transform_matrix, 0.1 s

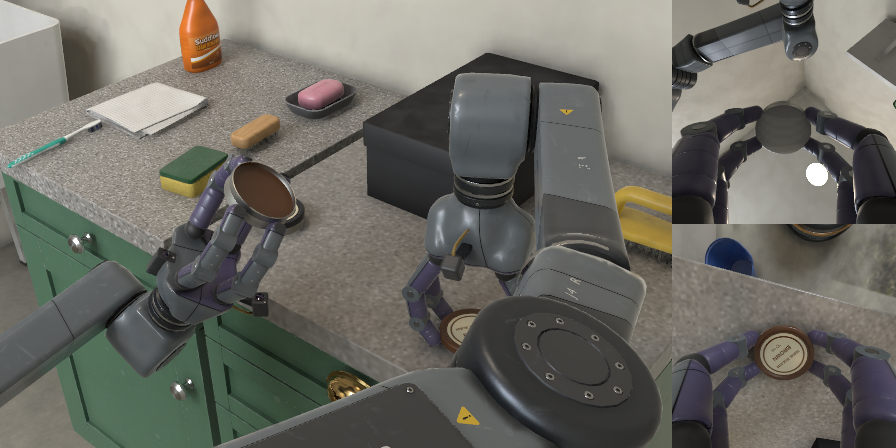R 750 -49 23, 0 0 -100, -26 97 0, 60, tips 23 -40 175, 22 39 176, -22 40 175, -22 -40 175. L 593 117 207, 22 -55 81, 76 62 21, 50, tips 23 34 175, 22 -36 175, -22 -36 175, -22 34 176. Camera 93 -445 658, 62 57 -54, 66 -75 -4
right matrix: -0.965 -0.261 -0.004 0.750 -0.261 0.965 -0.002 -0.049 0.004 -0.001 -1.000 0.023; gripper: 0.060; thumb: 0.023 -0.040 0.175; index: 0.022 0.039 0.176; middle: -0.022 0.040 0.175; ring: -0.022 -0.040 0.175
left matrix: 0.615 0.757 0.222 0.593 -0.565 0.619 -0.546 0.117 -0.551 0.210 0.808 0.207; gripper: 0.050; thumb: 0.023 0.034 0.175; index: 0.022 -0.036 0.175; middle: -0.022 -0.036 0.175; ring: -0.022 0.034 0.176

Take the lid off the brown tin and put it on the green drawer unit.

right matrix: -0.965 -0.261 0.003 0.750 -0.261 0.965 0.003 -0.049 -0.004 0.002 -1.000 0.017; gripper: 0.045; thumb: 0.022 -0.011 0.166; index: 0.022 -0.004 0.160; middle: -0.022 -0.003 0.160; ring: -0.022 0.003 0.160
left matrix: 0.614 0.757 0.223 0.593 -0.565 0.619 -0.546 0.116 -0.552 0.209 0.807 0.208; gripper: 0.035; thumb: 0.022 0.006 0.165; index: 0.022 0.007 0.158; middle: -0.021 0.006 0.159; ring: -0.022 -0.007 0.159
